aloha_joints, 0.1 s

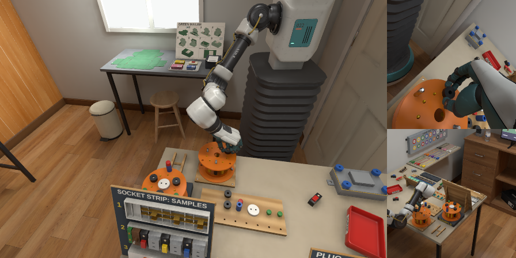R joints 25 33 92 74 -111 -74, 439 -315 116, 0 0 -100, -5 100 0, 19, tips 15 30 124, 24 64 125, 6 65 125, -10 40 64, -21 39 57. Torso joints 387. Base. Camera 978 -398 685, -76 -6 -65, -5 100 -4
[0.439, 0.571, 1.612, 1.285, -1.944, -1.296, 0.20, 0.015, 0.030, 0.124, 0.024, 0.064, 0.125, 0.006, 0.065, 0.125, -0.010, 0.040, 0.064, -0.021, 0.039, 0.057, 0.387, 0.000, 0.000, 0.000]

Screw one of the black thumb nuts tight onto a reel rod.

[0.273, 0.679, 1.790, 1.283, -1.632, -0.927, 0.04, 0.016, 0.045, 0.119, 0.023, 0.056, 0.123, 0.006, 0.058, 0.123, -0.010, 0.040, 0.061, -0.020, 0.039, 0.055, 0.387, 0.000, 0.000, 0.000]
